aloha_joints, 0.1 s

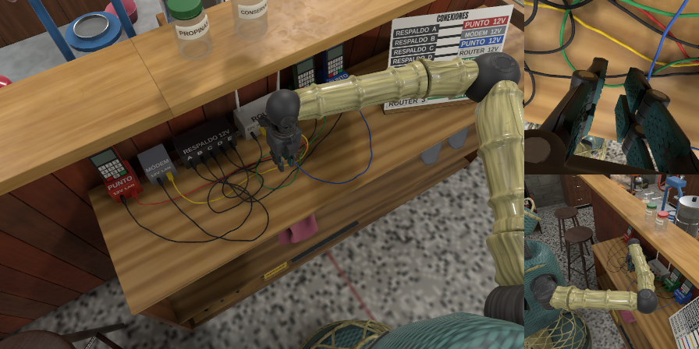R joints 99 45 83 111 -84 -88 72, 691 -143 98, -1 -1 -100, -11 -99 1, 21. Torso joints 523. Base. Camera 293 190 958, 40 -26 -88, -59 -81 -3
[1.734, 0.782, 1.445, 1.931, -1.459, -1.530, 1.249, 0.18, 0.523, 0.000, 0.000, 0.000]

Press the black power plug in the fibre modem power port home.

[1.725, 0.670, 1.452, 1.886, -1.456, -1.515, 1.316, 0.18, 0.524, 0.000, 0.000, 0.000]
